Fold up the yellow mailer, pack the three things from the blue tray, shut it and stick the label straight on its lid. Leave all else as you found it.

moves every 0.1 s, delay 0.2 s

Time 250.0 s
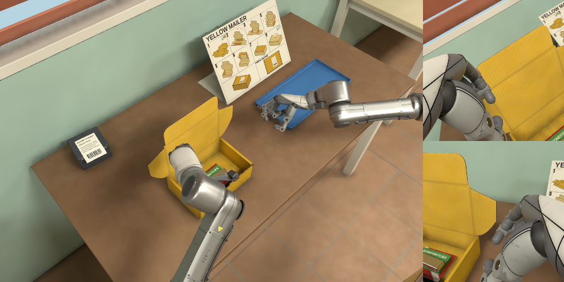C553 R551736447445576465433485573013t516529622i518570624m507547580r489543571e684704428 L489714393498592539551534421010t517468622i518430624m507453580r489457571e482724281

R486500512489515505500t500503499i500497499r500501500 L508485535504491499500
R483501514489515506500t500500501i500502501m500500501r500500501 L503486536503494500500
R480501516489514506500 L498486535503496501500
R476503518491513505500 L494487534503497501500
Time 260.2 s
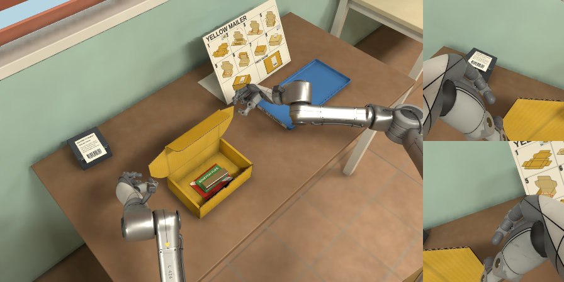C553 R525741468424558470464502593010t516532623i518569624m507547580r489543572e657721431 L451740398537558573590497457011t516469623i518431624m507453581r489456571e490752278

hold
hold
hold
L502499500
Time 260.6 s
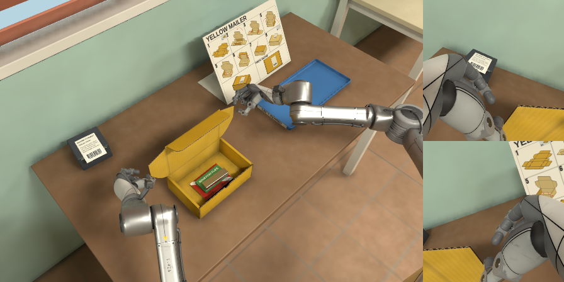C553 R525740468424558470464502593010t516532623i518569624m507547580r489543572e657721431 L450740398535558573591498458011t516469623i518431624m507453581r489456571e491753279

L502498500
hold
hold
hold
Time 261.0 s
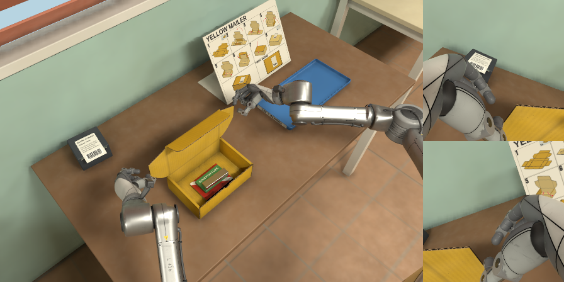C553 R525741468424558470464502593010t516532623i518569624m507547580r489543572e657721431 L450740399535558573591498458011t516469623i518431624m507453581r489456571e491753279

R494499492501500501500 L508499505501500501500
R488499486502500502500 L515499510502500501500
R485500482502500502500 L518500513502500501500
R487500484502500502500 L516500512502500501500
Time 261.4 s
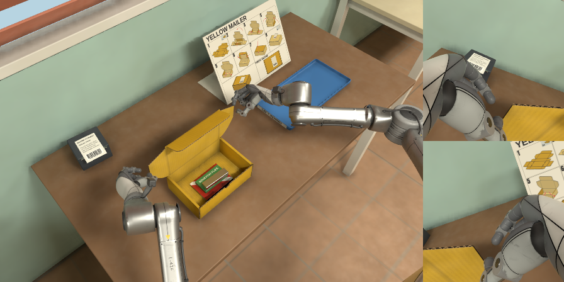C553 R523740466424558470464501593010t516532623i518569624m507547580r489543572e657722431 L452740400535558574591499458011t516469623i518431624m507453581r489456571e491753279

R492499489 L511499508
hold
hold
hold
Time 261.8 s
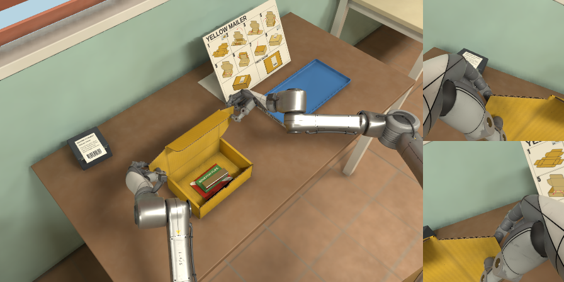C553 R519741461423557472464498593010t516532623i518569624m507547580r489543572e653727430 L457740405534557575591501458011t516469623i518431624m507453581r489456571e494756283

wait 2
L500499498
R501498498
hold
R501499499
L500499499500500501500
